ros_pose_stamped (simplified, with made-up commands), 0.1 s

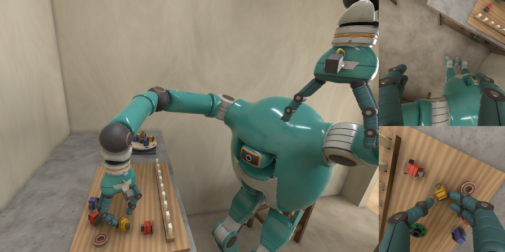R 617 -90 860, -1 0 -100, 100 7 -1, 30, tips 0 -24 146, 12 23 147, -12 23 147. L 301 219 1180, 0 0 -100, 0 -100 0, 126, tips 0 75 145, 12 -74 147, -12 -74 147. Base. Camera 736 333 1286, -59 -73 -34, -80 60 8
right_pose: {position: {x: 0.6166, y: -0.0896, z: 0.8602}, orientation: {x: -0.684, y: -0.730, z: 0.002, w: 0.004}}
right_gripper: {position: 0.0297}
right_thumb: {thumb_x: 0.0000, thumb_y: -0.0238, thumb_z: 0.1458}
right_index: {index_x: 0.0115, index_y: 0.0227, index_z: 0.1470}
right_middle: {middle_x: -0.0115, middle_y: 0.0232, middle_z: 0.1472}
left_pose: {position: {x: 0.3008, y: 0.2187, z: 1.1803}, orientation: {x: 1.000, y: 0.000, z: 0.000, w: 0.001}}
left_gripper: {position: 0.1261}
left_thumb: {thumb_x: 0.0000, thumb_y: 0.0751, thumb_z: 0.1454}
left_index: {index_x: 0.0115, index_y: -0.0741, index_z: 0.1465}
left_middle: {middle_x: -0.0115, middle_y: -0.0741, middle_z: 0.1465}
base: {forward: 0.0000, left: 0.0000, turn_left: 0.000}

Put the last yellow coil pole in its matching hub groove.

right_pose: {position: {x: 0.6176, y: -0.0893, z: 0.8502}, orientation: {x: -0.684, y: -0.730, z: -0.002, w: 0.002}}
right_index: {index_x: 0.0115, index_y: 0.0232, index_z: 0.1471}
right_middle: {middle_x: -0.0115, middle_y: 0.0231, middle_z: 0.1472}
left_pose: {position: {x: 0.3008, y: 0.2187, z: 1.1804}, orientation: {x: 1.000, y: 0.000, z: 0.000, w: 0.001}}
base: {forward: 0.0000, left: -0.0001, turn_left: 0.000}
